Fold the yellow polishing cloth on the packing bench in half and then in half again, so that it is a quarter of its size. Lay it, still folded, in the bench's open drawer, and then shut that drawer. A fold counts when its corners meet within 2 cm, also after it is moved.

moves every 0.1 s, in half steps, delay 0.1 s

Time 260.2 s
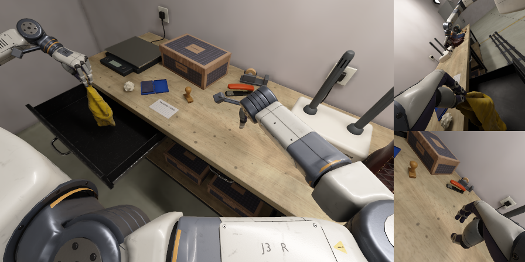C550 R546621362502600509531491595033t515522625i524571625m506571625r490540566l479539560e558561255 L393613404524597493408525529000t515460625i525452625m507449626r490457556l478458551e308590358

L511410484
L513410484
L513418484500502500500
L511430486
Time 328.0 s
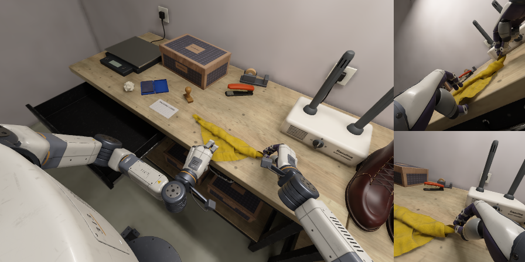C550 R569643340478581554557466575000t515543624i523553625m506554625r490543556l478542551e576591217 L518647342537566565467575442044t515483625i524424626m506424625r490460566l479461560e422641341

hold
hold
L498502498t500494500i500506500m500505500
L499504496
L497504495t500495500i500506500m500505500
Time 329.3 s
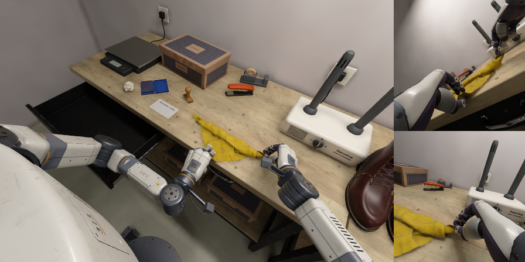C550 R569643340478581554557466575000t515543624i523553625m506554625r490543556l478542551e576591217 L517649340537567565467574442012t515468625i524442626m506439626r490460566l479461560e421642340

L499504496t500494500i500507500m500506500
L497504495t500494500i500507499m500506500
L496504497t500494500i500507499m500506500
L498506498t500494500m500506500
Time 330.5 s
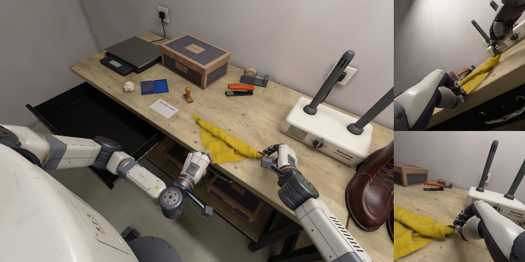C550 R569643340478581554557466575000t515543624i523553625m506554625r490543556l478542551e576591217 L516651339537567565467574442000t514460625i524452625m506451626r490460562l479461557e420643339

Lr500500497l500500498
Lr500499497l500500498
Ll500500498
Lr500499498l500499498
R500496500 L500494502r500499498l500499498
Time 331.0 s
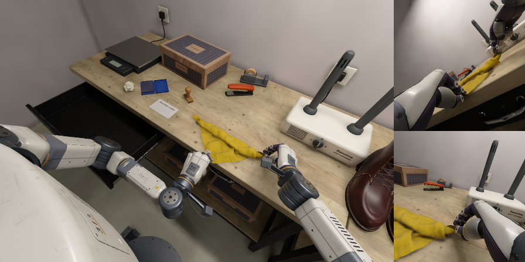C550 R569643340478581554557466575000t515543624i523553625m506554625r490543556l478542551e576591217 L516651339537567565467574442000t514460625i524452625m506451626r490459558l479460553e420643339

R498490500 L499482504496502501500
R498484498498500502500e501494496 L498470510490504500500r500499499l500499499
R496480497 L497462516486508501500
R496478497 L496456522484508501500r499499499e488480532
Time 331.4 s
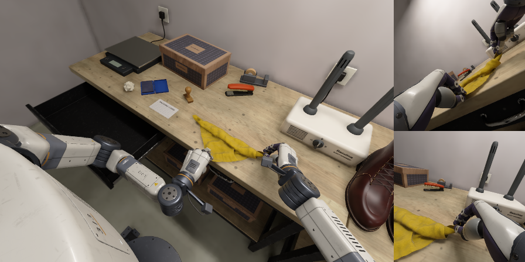C550 R569641340478582554557466575000t515543624i523553625m506554625r490543556l478542551e576590217 L516648339537569562466572440000t514460625i524452625m506451626r490458557l478459551e420642341

R496476499498500502500e503488496 L493458527484508501500
R494474499e501494496 L492460531484510501500
R494474499e501492494 L492464535483510503500
R496474497e501490496 L492464535484508501500
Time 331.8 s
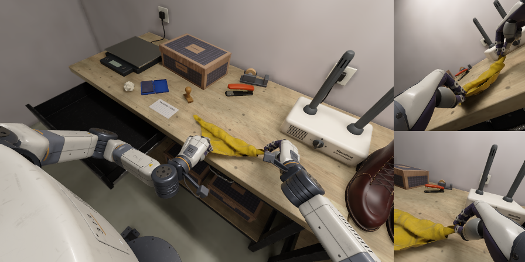C550 R568636340477582552558468575000t515543624i523553625m506554625r490543556l478542551e577588216 L515640344540576550461564434000t514460625i524452625m506451626r489457556l478458551e417638347

R496476497498500502500e502486498 L492466533484508501500
R496478499 L492470531486508501500
R496484499 L493476525489506502500
R498490500 L495484515494504501500
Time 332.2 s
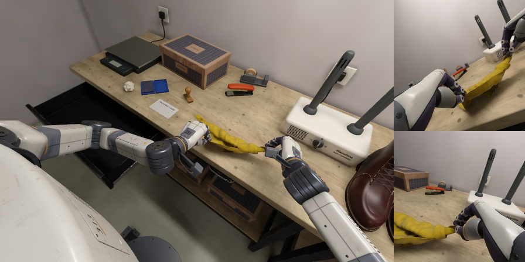C550 R567631339477582552558469576000t515543624i523553625m506554625r490543556l478542551e577586215 L513633351542582539456556429000t514460625i524452625m506451626r489457556l478458551e412633353

L499494508
hold
hold
hold
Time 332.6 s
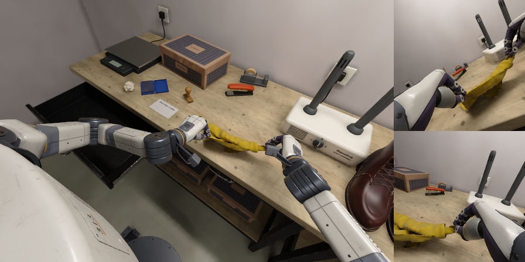C550 R567630339476582552558469576000t515543624i523553625m506554625r490543556l478542551e577585215 L513631353542583536455554429000t514460625i524452625m506451626r489457556l478458551e411632355

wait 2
L498500498
hold
L500502498
hold
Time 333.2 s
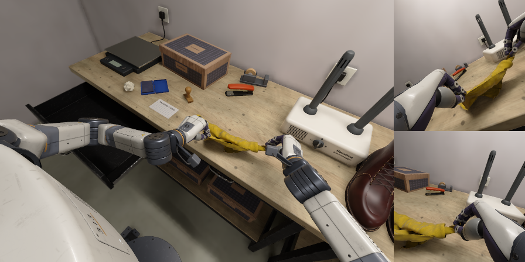C550 R567630339476582552558469576000t515543624i523553625m506554625r490543556l478542551e577585215 L513631353542583536455554429000t514460625i524452625m506451626r489457556l478458551e411632355

L500500500498500500500
R500498500
R500492500 L499494504
R500482500498500500500 L500482510496502501500
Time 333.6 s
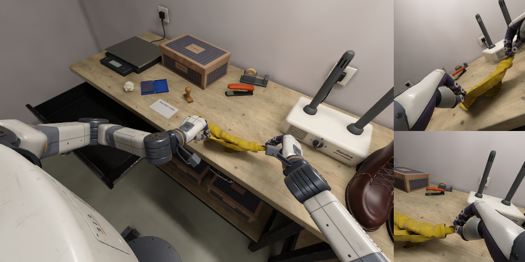C550 R567629339476582552558469576000t515543624i523553625m506554625r490543556l478542551e577585215 L513631353543583535455553428000t514460625i524452625m506451626r489457556l478458551e411632355

R500470502498500502500 L503468519494504501500
R499458504496500501500 L504456525490504500500
R501450504496500501500 L505448529487504502500e508466526
R501444504496500501500 L504442533487504502500
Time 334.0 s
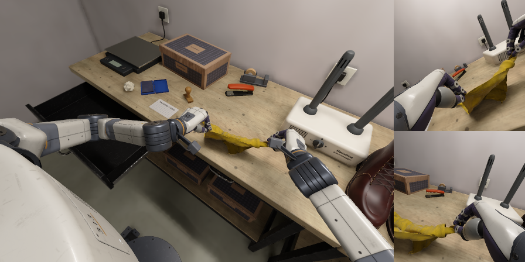C550 R567622340476583550558471576000t515543624i523553625m506554625r490543556l478542551e578581215 L513624357543586529453549426000t514460625i524452625m506451626r489457556l478458551e411629357

R501442504496500501500 L506440536487504502500
R499440506494500501500 L506440534486506501500
R499442506 L506442534486506501500
R501442506496500501500 L506442534486506501500
